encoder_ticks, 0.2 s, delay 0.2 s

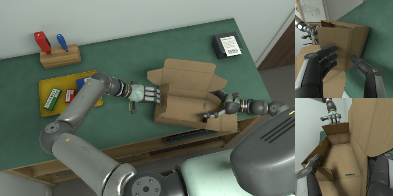R joints 1 47 -37 89 -25 38 114, 454 -129 895, 38 92 -10, 92 -38 -4, 116, tips 0 -68 144, 23 65 147, 0 66 147, -23 67 147. L joints 64 45 -89 83 -49 32 21, 508 108 924, -15 -76 -63, 21 59 -78, 34, tips 0 27 145, 23 -27 146, 0 -25 147, -23 -25 146. Torso joints 845. Base. Camera 48 245 2004, 40 -9 -91, -22 -98 0
2061,2588,1627,3065,1762,2478,3341,116,0,-68,144,23,65,147,0,66,147,-23,67,147,2777,2565,1033,2987,1494,2409,2285,34,0,27,145,23,-27,146,0,-25,147,-23,-25,146,845,0,0,2048

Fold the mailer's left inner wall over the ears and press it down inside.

2055,2589,1627,3069,1769,2475,3331,88,0,-48,148,23,56,149,0,57,149,-23,57,149,2773,2521,1012,2915,1479,2468,2253,11,0,11,140,23,-18,144,0,-16,144,-23,-16,144,845,0,0,2048
